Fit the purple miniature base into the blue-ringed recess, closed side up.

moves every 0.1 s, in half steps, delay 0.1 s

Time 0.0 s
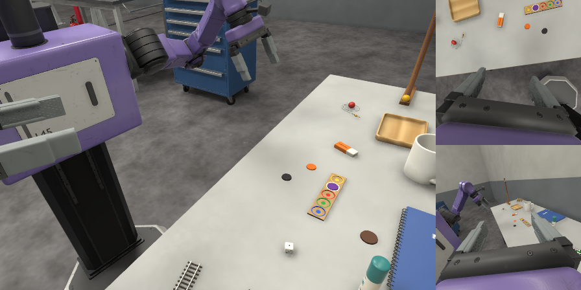C535 R450543327584507554554501416094e320543294 L525575439538590479420521443094e471581504

hold
R501498499
R511492494499504499500
R530484487499508496500
R552472482497514494500
R579464478496520493500
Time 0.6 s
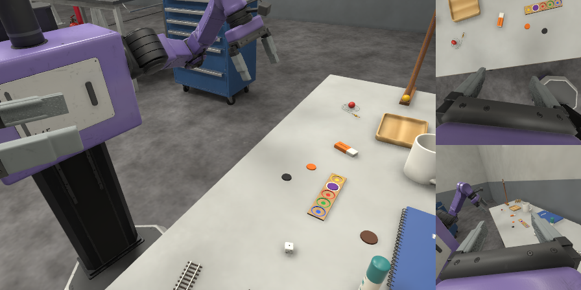C535 R452541326585506552552500415094e321542294 L525575439538590479420521443094e471581504

R600456476494526491500e578442482
R620454482492530491500e600438482
R634456493490534496500e617440485
R646466510490534501500e636448489
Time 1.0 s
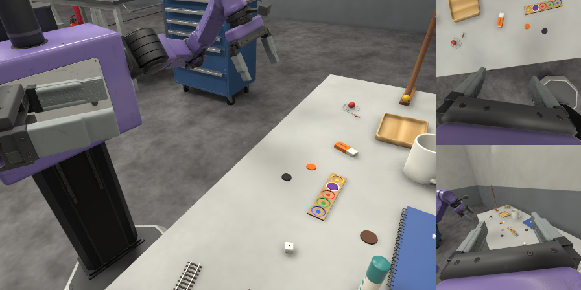C535 R469534322592504540540495408094e333533291 L525575439538590480420521443094e471581504

R648480530493532507500e650458495
R643500556493528516500e658472503
R628520578496524524500e658488512
R609536601497516531500e654502522
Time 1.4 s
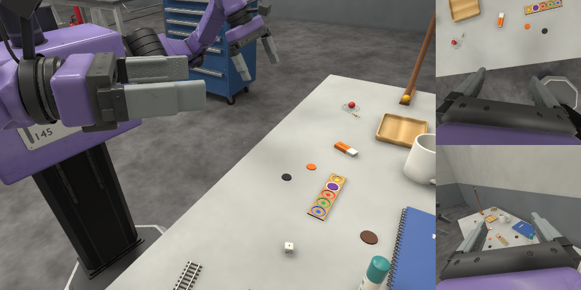C535 R494531327597511523524492403094e357524290 L525575439538590480420521443094e471580504

R586550615498508535500e644512529
R562556622500500540500e629518533
R539556619501496538500e609518536
R521548606501494533500e586518533
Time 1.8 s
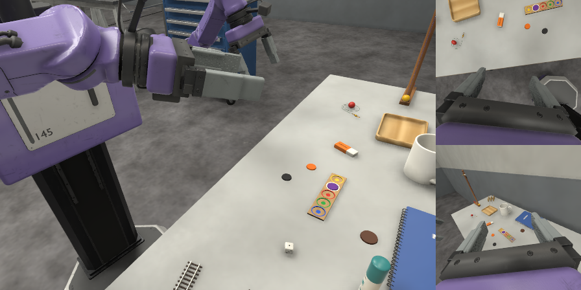C535 R508539346593530518521496402094e381525294 L526575439538590480420521443094e471581504

R510536583500492525500e564516527
R503522554500494517500
hold
hold
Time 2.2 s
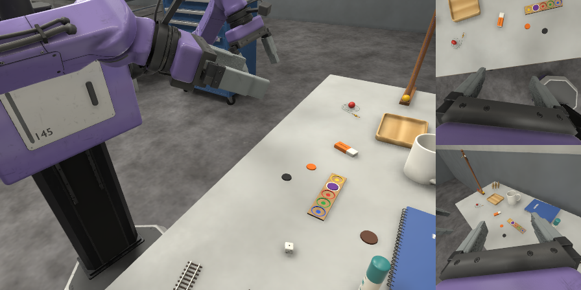C535 R510545359587544522525499403094e394527298 L526575439538590479420521443094e471581504

R499500501
hold
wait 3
R500504500 L500498500
R500512500e500514500 Le508504500
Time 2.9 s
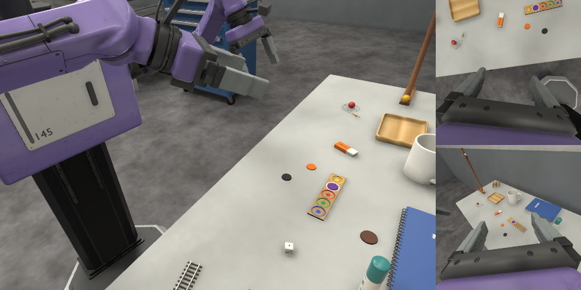C535 R510545360587544522525500403094e394527299 L525575439538590479420521443094e471581504

R500520500e500524500 Le514506500
R500528500e499532499 Le520510500
R500532500e499534499 L500498500e521510499
R499538499e499538499 Le524512499
